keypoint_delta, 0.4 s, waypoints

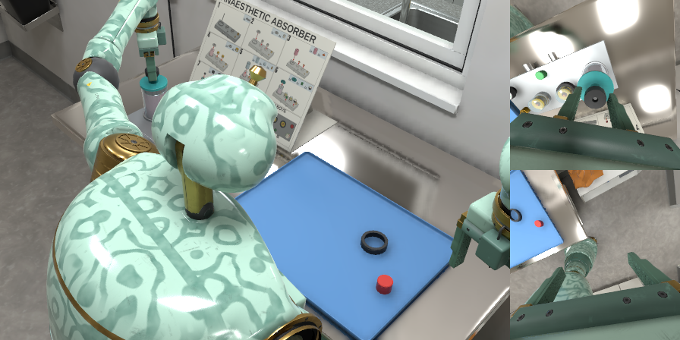R 310 632 491, 0 100 0, 55 0 -84, 110. L -265 816 1325, 1 100 0, -19 0 98, 46. Base. Camera 993, 0 66 75, 100 0 0

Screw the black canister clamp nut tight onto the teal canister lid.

R501500499497500500501501503 L500501500504499478496499523 B500500500
